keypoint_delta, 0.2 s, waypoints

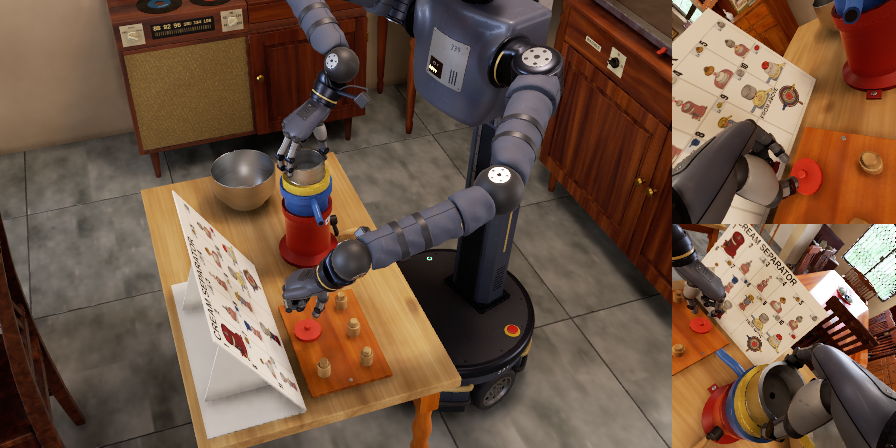R -68 975 1322, 0 100 1, -82 0 -58, 77, tips 15 2 126, 24 94 126, 6 94 125, -10 43 56, -22 42 51. L -63 1145 1050, 1 100 0, 91 0 -42, 11, tips 15 -29 124, 15 -65 125, 6 -44 74, -10 -40 66, -21 -39 59. Base. Camera 1228, 0 66 75, 100 0 0

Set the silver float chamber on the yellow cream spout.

R501503501486501490510500507t500517500i499492501m500491500r500500500l500500500 L500500500496500502504500498t500500500i500500500m500500500r500500501l501500500 B500500500
